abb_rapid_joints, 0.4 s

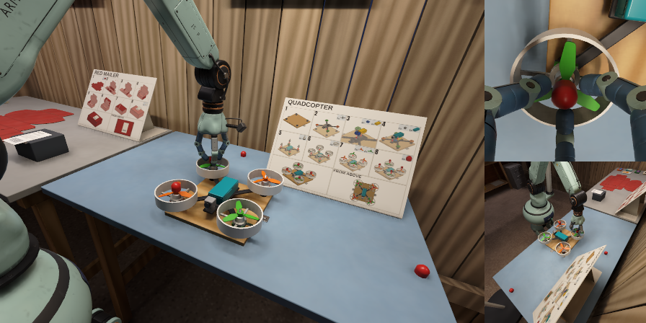R joints 12 23 105 3 42 -169, 453 -96 92, 1 0 -100, -91 41 -1, 30, tips 0 -23 147, 20 11 146, -20 11 147. Torso joints 218. Base. Camera -109 -419 406, 83 33 -45, 40 -92 7
MoveAbsJ [11.5,23.4,104.6,3.0,41.8,-169.2], vmax, fine, tool0;
g_MoveTo 29.8;
Set_thumb [0.0,-22.8,146.9];
Set_index [20.1,11.2,146.4];
Set_middle [-20.0,11.2,147.1];
Set_torso [218.4];
Set_base [0.0,0.0,0.0];

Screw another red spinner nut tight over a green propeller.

MoveAbsJ [11.5,23.2,104.6,3.0,41.9,-168.8], vmax, fine, tool0;
g_MoveTo 18.3;
Set_thumb [0.0,-18.3,146.6];
Set_index [14.6,8.4,146.4];
Set_middle [-14.0,8.2,146.1];
Set_base [-0.1,-0.2,0.0];
